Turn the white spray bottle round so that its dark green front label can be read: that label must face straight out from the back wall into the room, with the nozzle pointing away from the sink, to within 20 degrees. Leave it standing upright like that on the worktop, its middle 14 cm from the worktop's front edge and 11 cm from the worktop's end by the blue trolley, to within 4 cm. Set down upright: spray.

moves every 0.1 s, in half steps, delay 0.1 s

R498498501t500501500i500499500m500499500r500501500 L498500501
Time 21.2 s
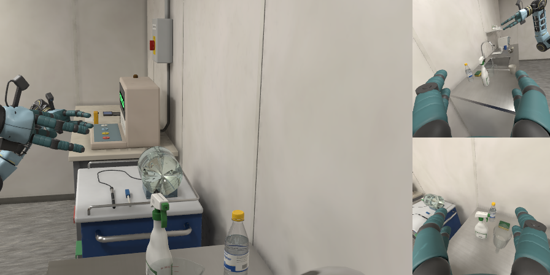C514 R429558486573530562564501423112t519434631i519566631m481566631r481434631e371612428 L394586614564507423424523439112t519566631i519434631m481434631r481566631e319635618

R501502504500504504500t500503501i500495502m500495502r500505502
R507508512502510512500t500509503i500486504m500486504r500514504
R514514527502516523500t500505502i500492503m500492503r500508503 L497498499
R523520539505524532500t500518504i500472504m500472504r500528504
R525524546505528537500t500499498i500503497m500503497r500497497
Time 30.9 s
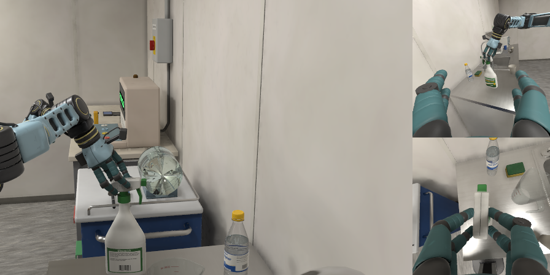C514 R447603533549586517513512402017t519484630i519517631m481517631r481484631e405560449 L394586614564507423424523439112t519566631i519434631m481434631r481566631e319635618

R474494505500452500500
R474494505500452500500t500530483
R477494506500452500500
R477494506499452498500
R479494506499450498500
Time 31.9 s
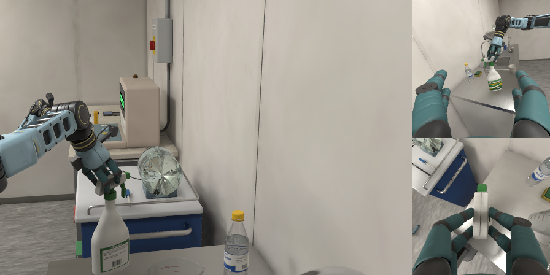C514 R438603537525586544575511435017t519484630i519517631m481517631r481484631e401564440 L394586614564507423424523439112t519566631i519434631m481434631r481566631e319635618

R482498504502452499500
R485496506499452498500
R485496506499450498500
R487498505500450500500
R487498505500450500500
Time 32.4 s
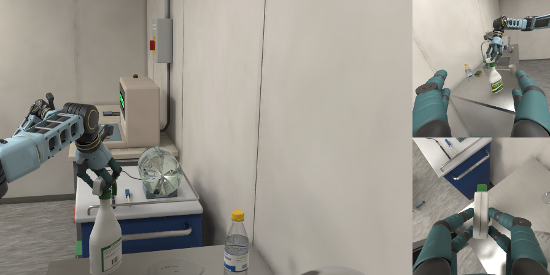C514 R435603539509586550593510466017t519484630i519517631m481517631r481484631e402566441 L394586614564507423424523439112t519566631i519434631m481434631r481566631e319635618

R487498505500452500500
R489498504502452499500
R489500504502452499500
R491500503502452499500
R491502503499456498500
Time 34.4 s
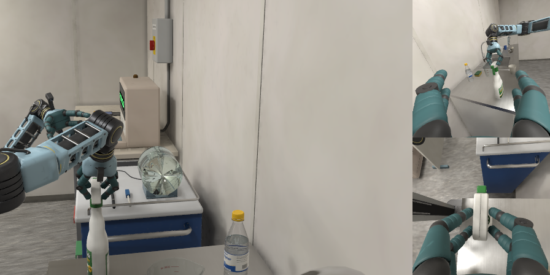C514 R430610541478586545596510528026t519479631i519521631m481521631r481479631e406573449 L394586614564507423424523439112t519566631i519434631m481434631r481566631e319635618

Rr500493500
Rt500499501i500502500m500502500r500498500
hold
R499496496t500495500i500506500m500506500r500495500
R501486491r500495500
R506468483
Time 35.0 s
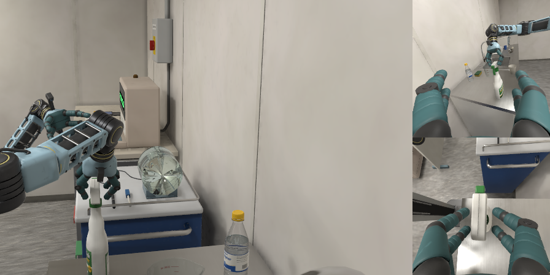C514 R430610541478586545596510528039t519472631i519527631m481528631r481472631e406573449 L394586614564507423424523439112t519566631i519434631m481434631r481566631e319635618

R512444470t500493500i500507500m500507500r500493500e493474488
R517422460
R521410452t500492500i500509500m500508500r500492500
R520406450t500495500i500505500r500495500
R516420458t500495500i500506500m500506500r500494500
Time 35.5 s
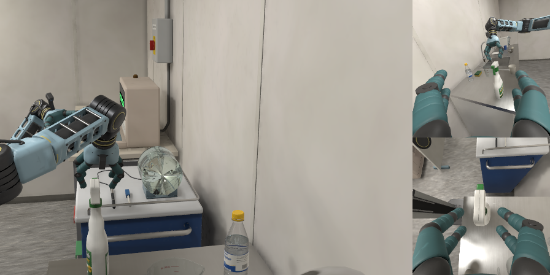C514 R433599535478586546596510527058t519463631i519536631m481536631r481463631e405568447 L394586614564507423424523439112t519566631i519434631m481434631r481566631e319635618

R514438467
R508464480i500503500
R503482490t500499500
hold
R497498499
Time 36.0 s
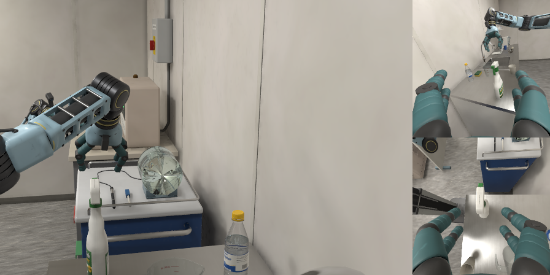C514 R436587529478586545596510528068t519458631i519542631m481542631r481458631e404564446 L394586614564507423424523439112t519566631i519434631m481434631r481566631e319635618

hold
hold
hold
hold
R498500501
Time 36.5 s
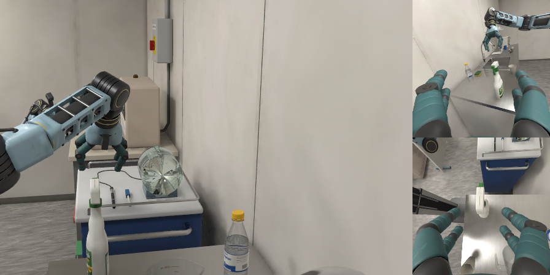C514 R436587529478586545596510528068t519458631i519542631m481542631r481458631e404564446 L394586614564507423424523439112t519566631i519434631m481434631r481566631e319635618

hold
hold
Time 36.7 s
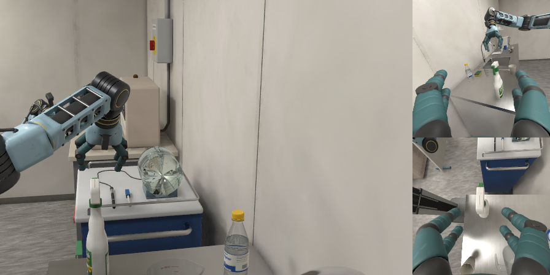C514 R436587529478586545596510528068t519458631i519542631m481542631r481458631e404564446 L394586614564507423424523439112t519566631i519434631m481434631r481566631e319635618

hold
hold
hold
hold
hold
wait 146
done
